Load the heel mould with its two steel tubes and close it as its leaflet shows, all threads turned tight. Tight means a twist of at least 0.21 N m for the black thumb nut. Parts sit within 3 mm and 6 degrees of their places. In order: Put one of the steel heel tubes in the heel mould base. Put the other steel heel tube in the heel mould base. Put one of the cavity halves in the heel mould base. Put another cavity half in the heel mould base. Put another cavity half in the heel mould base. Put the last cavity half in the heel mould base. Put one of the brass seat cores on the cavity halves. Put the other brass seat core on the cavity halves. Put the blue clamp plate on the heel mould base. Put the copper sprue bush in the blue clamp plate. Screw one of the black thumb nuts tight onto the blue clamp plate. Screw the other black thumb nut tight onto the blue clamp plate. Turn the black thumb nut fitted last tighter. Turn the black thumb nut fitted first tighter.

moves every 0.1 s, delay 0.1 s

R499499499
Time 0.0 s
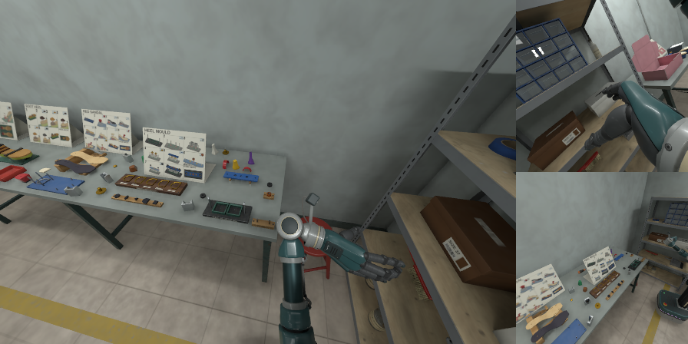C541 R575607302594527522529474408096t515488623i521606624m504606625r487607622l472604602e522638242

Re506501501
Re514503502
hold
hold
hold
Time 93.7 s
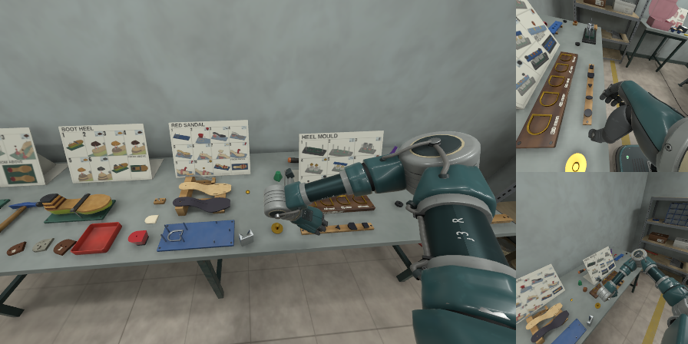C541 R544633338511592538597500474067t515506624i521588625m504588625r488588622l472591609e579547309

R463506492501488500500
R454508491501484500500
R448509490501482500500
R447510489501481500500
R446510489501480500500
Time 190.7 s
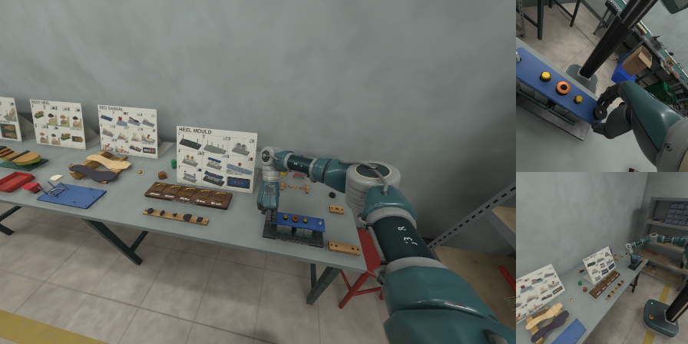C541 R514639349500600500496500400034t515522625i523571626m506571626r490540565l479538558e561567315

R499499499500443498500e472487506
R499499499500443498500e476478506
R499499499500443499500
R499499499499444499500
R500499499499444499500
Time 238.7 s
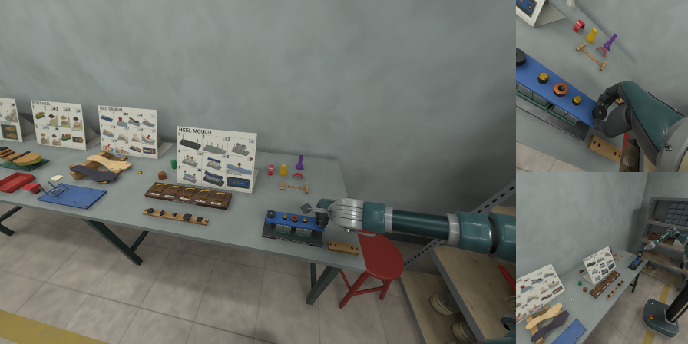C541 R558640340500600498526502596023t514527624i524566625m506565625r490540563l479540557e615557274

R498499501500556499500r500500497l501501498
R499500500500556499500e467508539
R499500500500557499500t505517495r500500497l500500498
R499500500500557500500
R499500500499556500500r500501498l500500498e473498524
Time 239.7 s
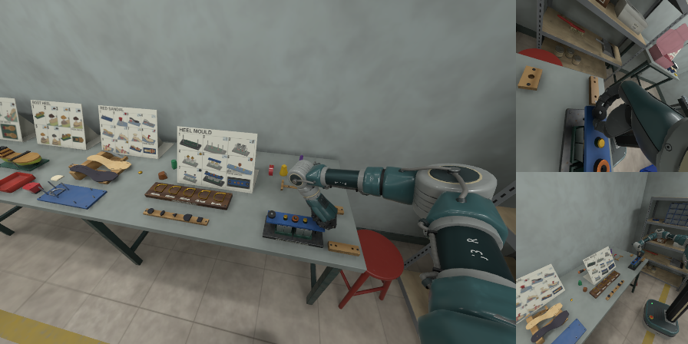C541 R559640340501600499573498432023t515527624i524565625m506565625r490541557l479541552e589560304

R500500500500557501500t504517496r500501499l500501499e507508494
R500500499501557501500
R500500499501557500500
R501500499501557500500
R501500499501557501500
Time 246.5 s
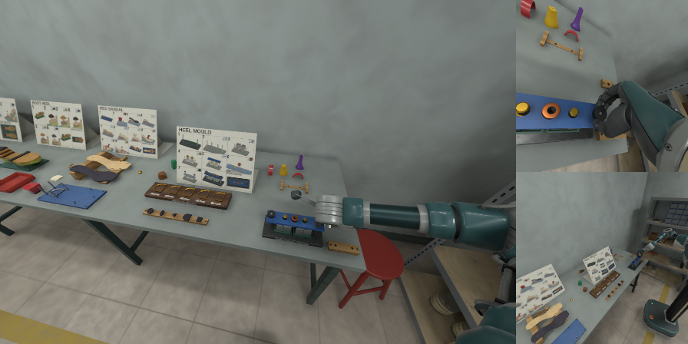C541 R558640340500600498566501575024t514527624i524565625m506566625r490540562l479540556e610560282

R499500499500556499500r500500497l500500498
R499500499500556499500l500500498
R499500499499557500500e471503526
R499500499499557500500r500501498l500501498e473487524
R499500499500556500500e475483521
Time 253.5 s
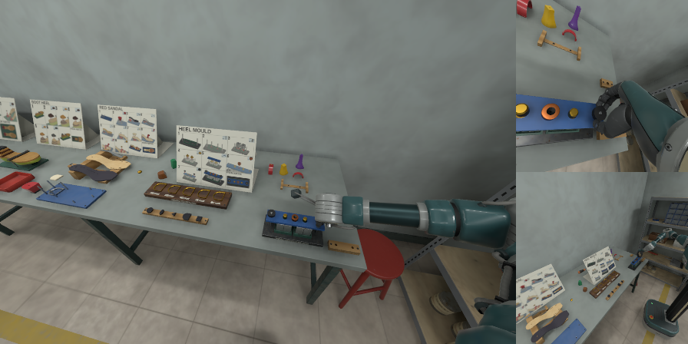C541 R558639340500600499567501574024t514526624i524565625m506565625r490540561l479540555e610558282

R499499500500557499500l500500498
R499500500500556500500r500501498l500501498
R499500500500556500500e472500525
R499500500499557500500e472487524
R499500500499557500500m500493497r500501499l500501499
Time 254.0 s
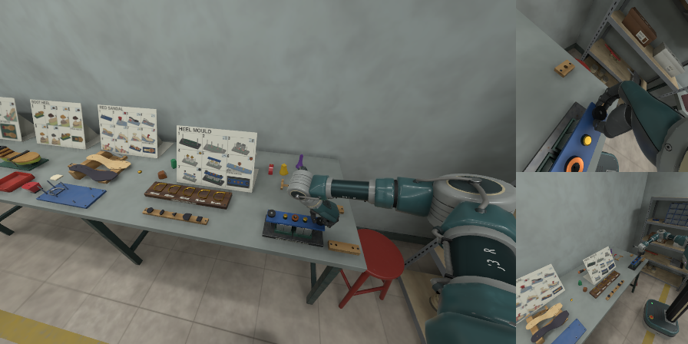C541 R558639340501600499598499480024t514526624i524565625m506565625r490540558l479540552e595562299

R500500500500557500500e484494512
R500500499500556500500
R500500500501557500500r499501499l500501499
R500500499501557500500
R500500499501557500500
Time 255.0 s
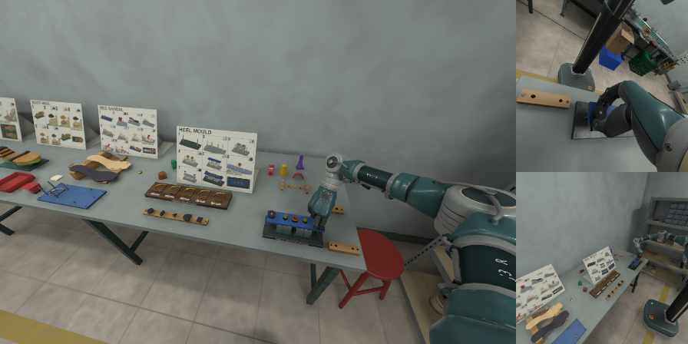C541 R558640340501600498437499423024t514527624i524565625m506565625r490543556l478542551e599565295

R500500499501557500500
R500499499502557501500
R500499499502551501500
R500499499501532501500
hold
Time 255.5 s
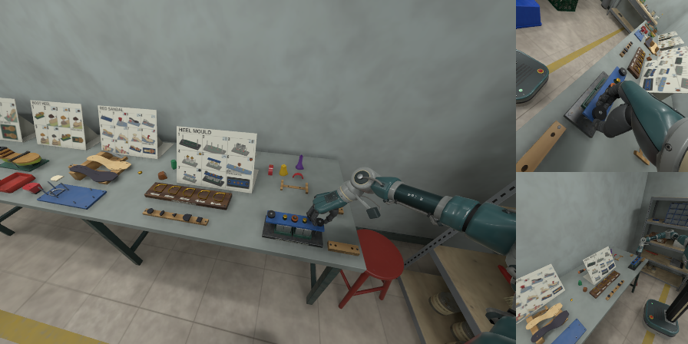C541 R558640340501600498400501507024t514527624i524566625m506566625r490543556l478542551e613564276

hold
Rt505515496
R499499499501499500500t502507498i499496499m500497499
R499500499501497500500t499500500i499500500m500501500
R499500499500496500500t499499500i500501500
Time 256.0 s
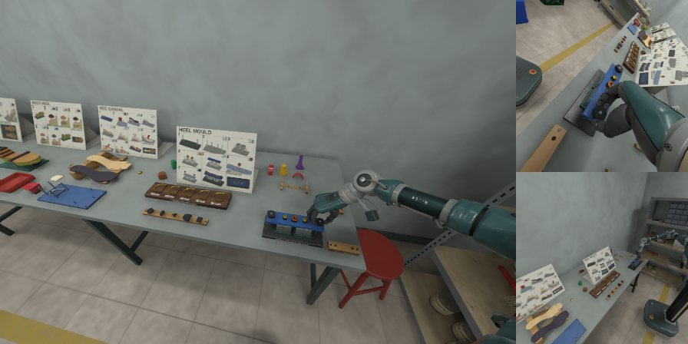C541 R558640340501600498401501510025t515526624i524566625m506566625r490543556l478542551e615563273

R499500499500495500500t499499500i500502500m500502500
R499500499500489500500t500498500i500502500m500502500
R499500499500481500500t500497500i500503500m500504500
R499500499500466499500
R498500499500452499500i500502500m500502500r500498502l501498502
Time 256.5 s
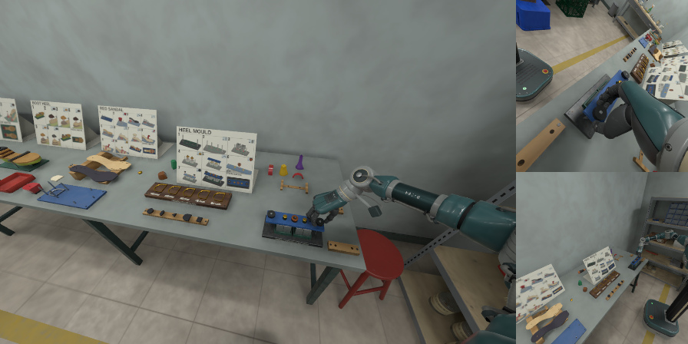C541 R558640340500600499401500487031t514523624i524569625m506570625r490543556l478542551e612564277

R498500499499446500500
R499500499499444500500i500501500r500499502l500499502
R500500499499444499500r500500501e468499533
R499500498500444499500i501501500r500500501
R499500499500444499500r500500501l500500501
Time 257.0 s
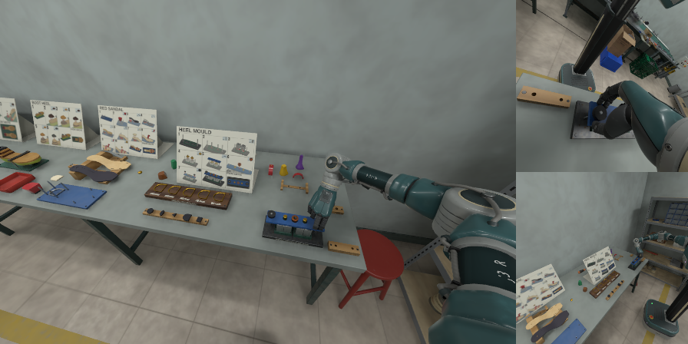C541 R558640340500600499457499410034t514522624i523571625m506571625r490542558l478541553e598566294

R500499499499444499500
R499499499500444499500e483491514
R498499499500444499500r500500501l501500501e486482512
R499499499500444499500i499500500r500500502l501500502
R499499500500444499500l501499503
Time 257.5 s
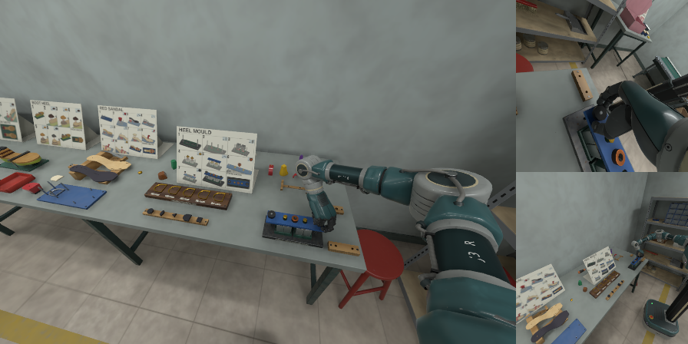C541 R558640340500600499546499411034t514522624i524572625m506571625r490542559l478541554e589562303

R499499499500445500500r500500502e504487498
R499499499500445500500t501500500r500500502l500499503
R499499499500445500500r500500502
R499499499500445499500r500500502
R499499499500445499500r500500502l500500502
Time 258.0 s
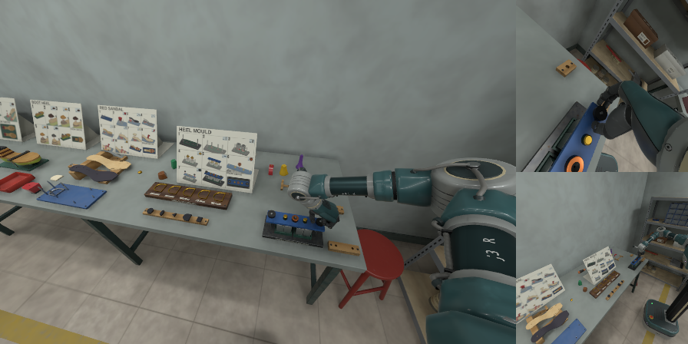C541 R559640340500600499600500503034t515522624i523572625m506571625r490542563l478539558e592555301

R498499499500445500500
R498499498500445500500r500499501
R499499498500445500500r500499501e538506456
R499499499500444500500e540512448
R501499499500445500500r500499501e534512448
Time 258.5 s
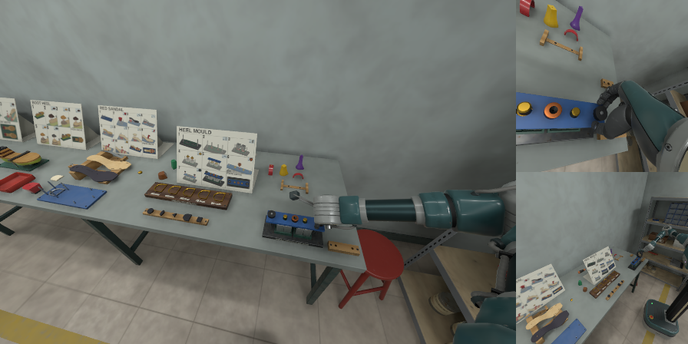C541 R558640340501600498550501587034t515522624i523572625m506571625r490541565l478539560e607553286

R501499499500449501500
R501500499500454501500
R500499501501466501500
R500499501501483501500
hold
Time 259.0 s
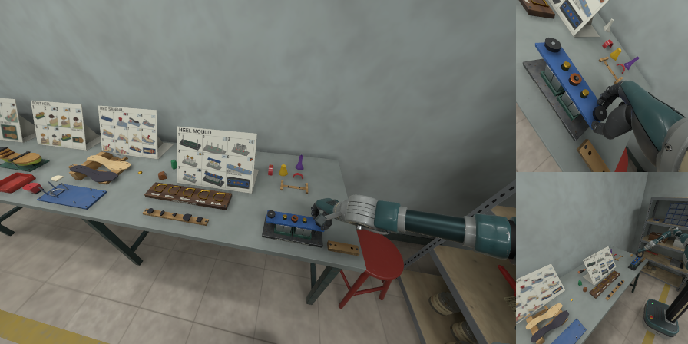C541 R558640340502600498476502597034t515522624i523572625m506571625r490540566l478539560e618554268

hold
hold
R499499499500502500500t500505500i500495500m500496500
R499499499500504500500
R499499499500504500500t500505500i500495500m500496500
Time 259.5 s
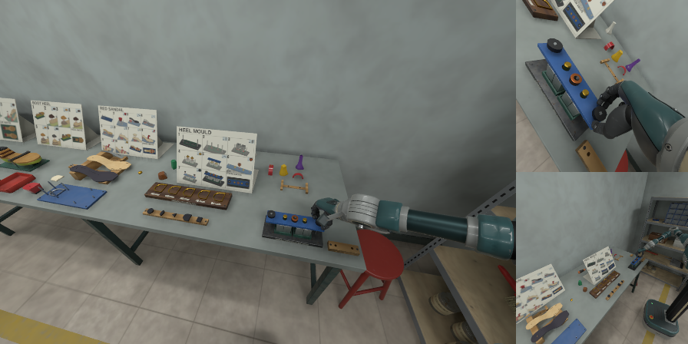C541 R558640340501600498474502596030t515524624i523569625m506569625r490540566l478539560e618554267

R499499500500504500500t500499500i500495500
R499500499500503500500t500501500i500499500m500499500e501505499
R499500499500504500500t501514496i499495498m500495498r500500499l501500498
R500500498500509500500t503528491i499490496m499489496r500500497
R499499499501517500500t504534487i498485495m499485494l501500497
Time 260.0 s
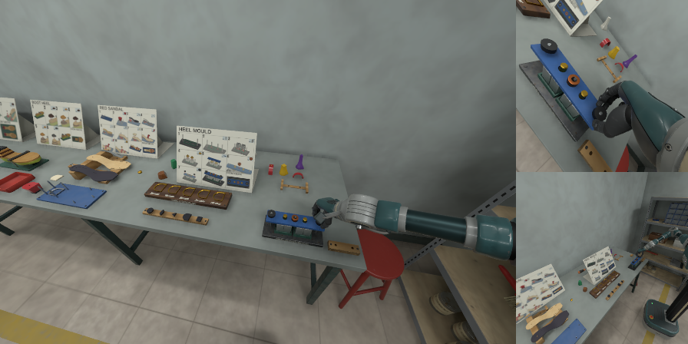C541 R558640340501600498480502598026t515526624i524566625m506567625r490540566l479539560e618555267

R498499500501530500500i498484495r500500497
R498499500500542500500i497483495m500485494r500500497l501500497
R499499501500548500500m500486494r500500497
R499499500500549499500t505532487r500500497l500500498
R499499500500549499500r500500497l500500498e473505539
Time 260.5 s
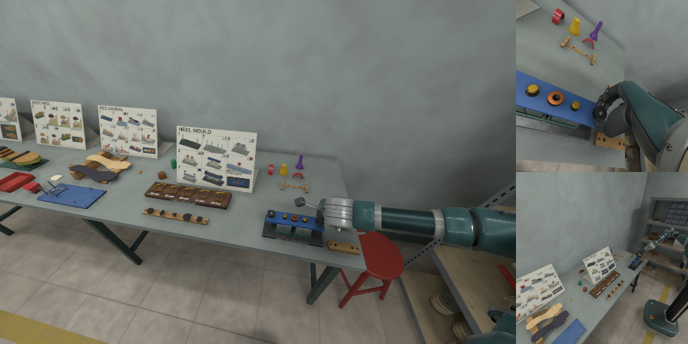C541 R558640340500600498546501589022t513528624i524565625m506565624r490540561l479539555e613558277

R499500500500549499500e471502538
R499500500500549499500t508532487r500501498l500501498
R500499499500549499500
R500500499500549500500t511532487e475508523
R500500498500549500500r499501499l500501499e476502521
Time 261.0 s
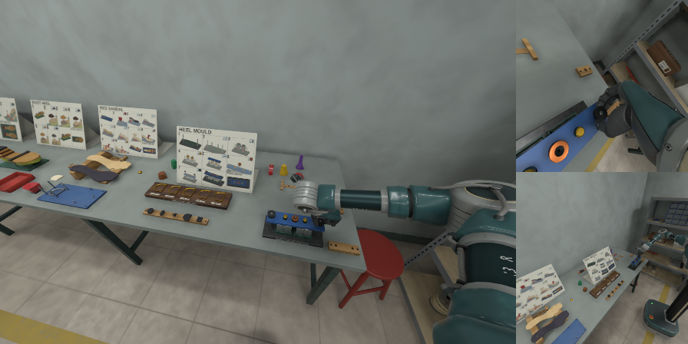C541 R558640340501600499598500521022t510528624i524564625m506566625r491540558l479540552e600562294

R499500498499549500500e477490520
R499500498499546500500t512532487m499485494r499501499l500501499e481489516
R499499498500530500500
R499499498t514532487r500502499
hold
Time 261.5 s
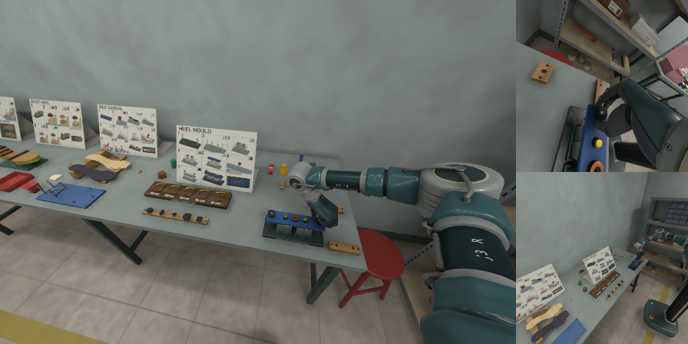C541 R558639340501600499588499453021t509529623i524564625m506566625r490541557l478542551e590558302

Rt516532486m500484493
R499500498499502500500
R499500498499508500500
R499500498500515500500t516532486i497484494e496499503
R500500498501517500500e495496504
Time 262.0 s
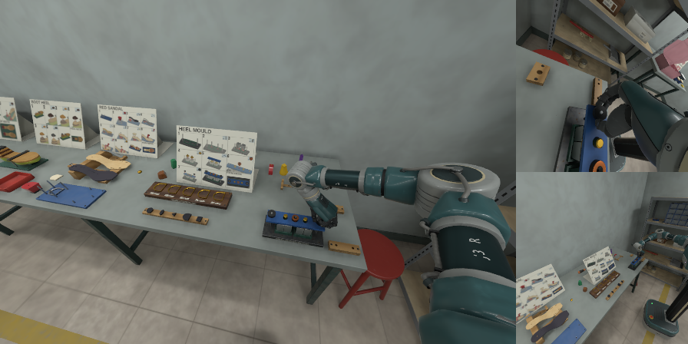C541 R558639340501600498585498447021t510529623i524565625m507566625r490543556l478542551e589559303

R500499499500515500500
R500499499500510500500
Rt517532486i496483494
hold
Rt518533486
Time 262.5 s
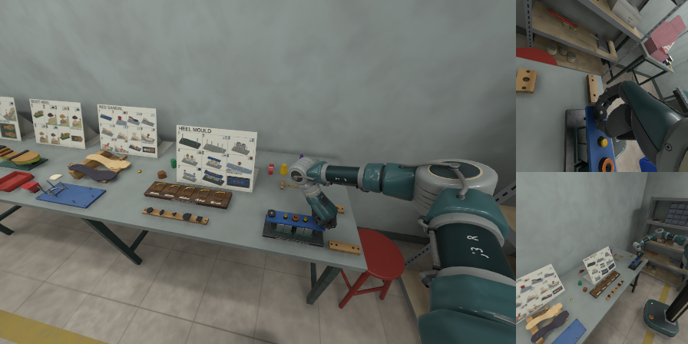C541 R558639340501600499574498433021t511529624i525564625m507566625r490543556l478542551e588557304

R499500499500502500500
R499500499500509500500t519533485
R500500499500516500500
R500500499500518500500
R500500499500515500500
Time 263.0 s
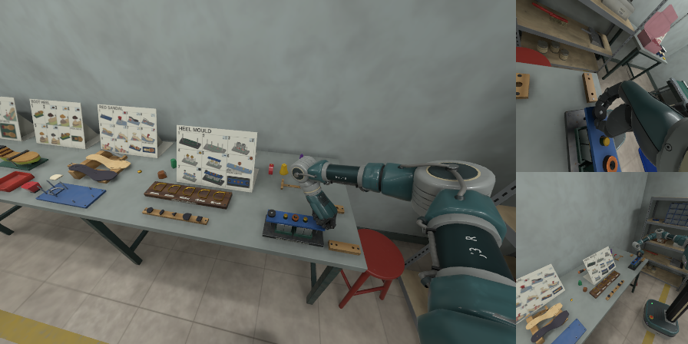C541 R558639340501600498564498424021t512529624i525565625m507566625r490543556l478542551e588558304

R500500499500510500500
hold
hold
R500500499501509500500
R500500499501517500500i496482493
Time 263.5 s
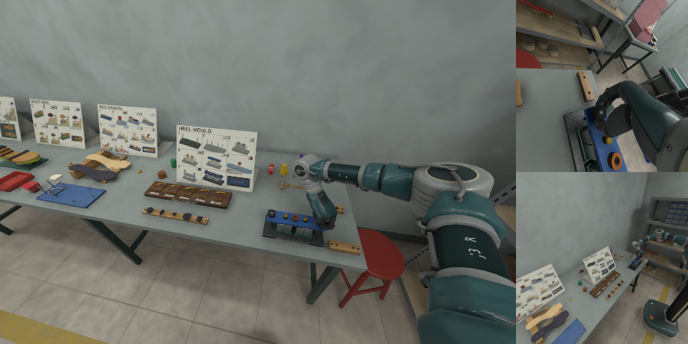C541 R558639340501600498555498417021t512529624i525565625m507566625r490543556l478542551e588559304

R500500499500521500500
R500500499500520500500
R500500499500513500500
hold
hold
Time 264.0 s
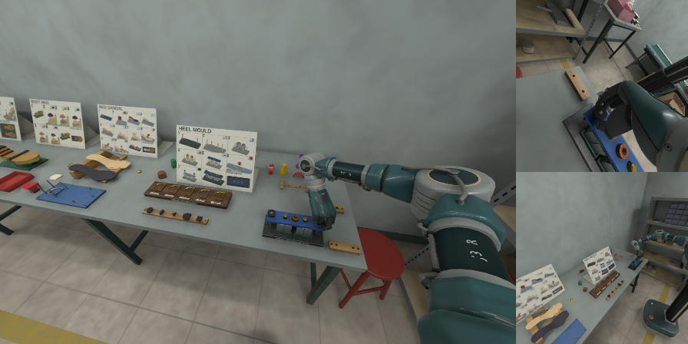C541 R558639340500600498532498405021t510529624i525564625m507566625r490543556l478542551e589561303

R500499499t513526491i497486495m499488495
Rt506509498i499495499m499496499
Rt500499500i500501500m500501500
R499498498t501499500i500502500m500501500
Rt502498500i500502500m500502500
R499497499t502498500i500503500m500502500
R499489499t503494500i500505500m500505500r500499501l500499501e500492500
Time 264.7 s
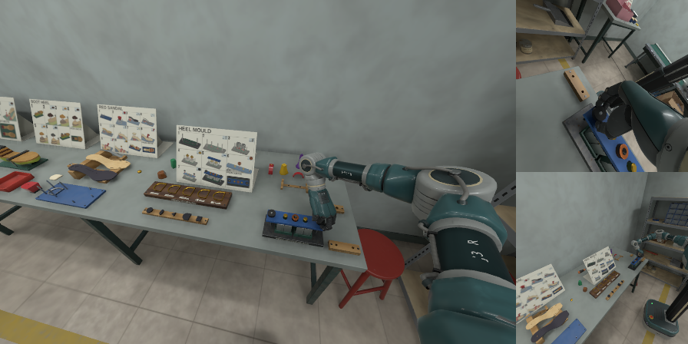C541 R558638340500600498531498405025t508526624i525566625m507568625r490543556l478542551e589561303

R496481499500498500500t505492500i499507500m500507500r500500503l500499504
R484478501501492500500m500504500r500499504l500499503
R470480504501486500500t503498500r500498507l501499505
R460483506500482499500l501499504
R455488507500481499500r500499505l501499504
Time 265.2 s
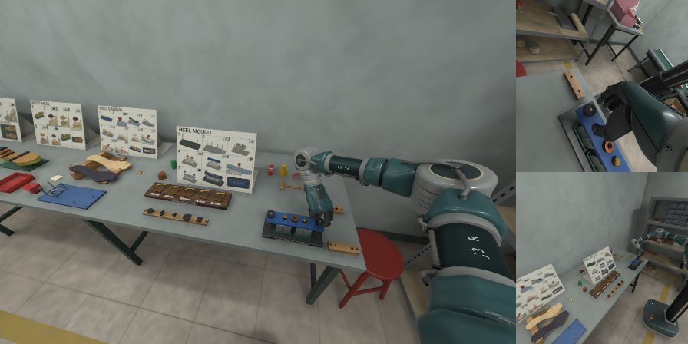C541 R552631341500600499540499409041t514518624i524574625m507574625r490541561l478540555e586557305

R454492507500481500500r500500502
R454494507501482500500r500500502
R454496507501482500500l500500501
R454498507500481500500t501500500
R458505506500482500500
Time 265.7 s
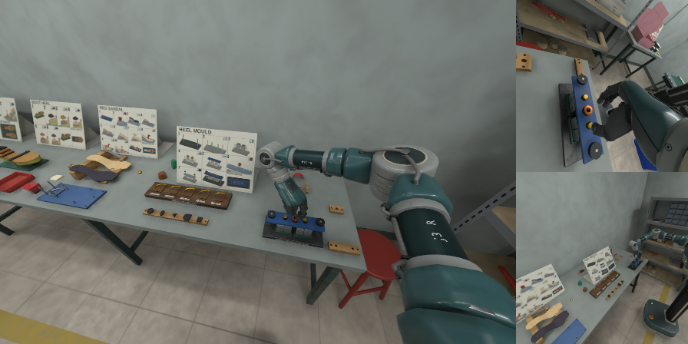C541 R531628345501600500566499425040t514519624i524574625m507574625r490540566l479539559e568556314

R464512505501484501500
R477516503501488501500
R489515500500491500500
R497509499
hold
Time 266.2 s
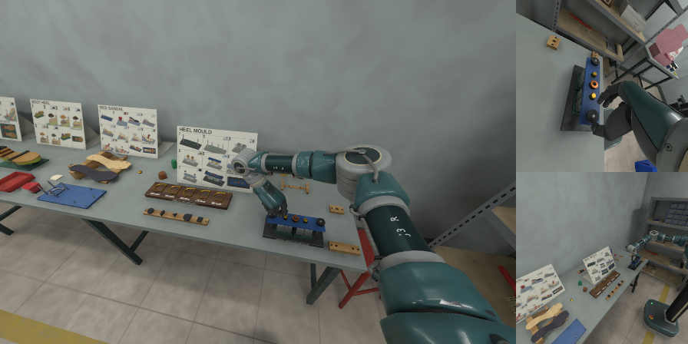C541 R514633348500600500585499448040t515519624i524574625m507574625r490540566l479539560e554559317

hold
hold
R499506500
R499511501e493501501
R499513500e493501501
R499510500e494501501
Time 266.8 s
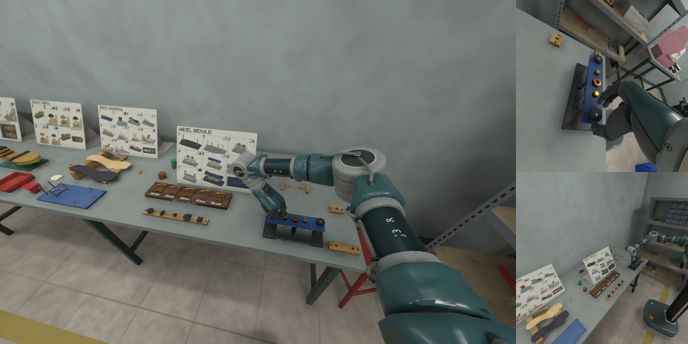C541 R514637349500600499586499449040t515519624i524574625m507574625r490540566l479539560e552560318

R499507498e497502500
Re498500500
hold
hold
R499499499500501500500t500502500i500498500m500498500
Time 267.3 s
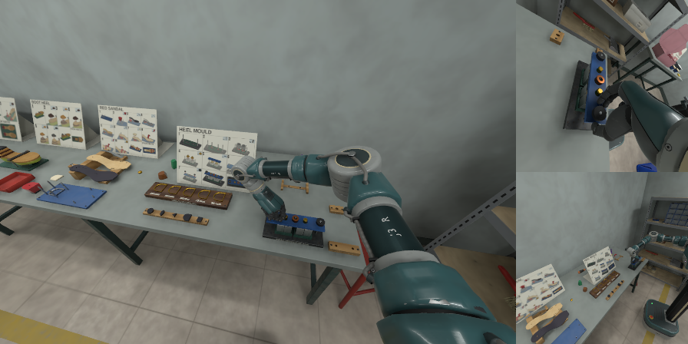C541 R514640349500600500586500449040t515519624i524574625m507574625r490540566l479539560e551560318

R499499499500503500500t500504500i500495500m500496500
R499500499500503500500m500496500
R499500499500503500500t500503500i500496500m500496500
R500499499501504500500t500503500i500496500m500496500
R500499499501504500500i500496500m500496500
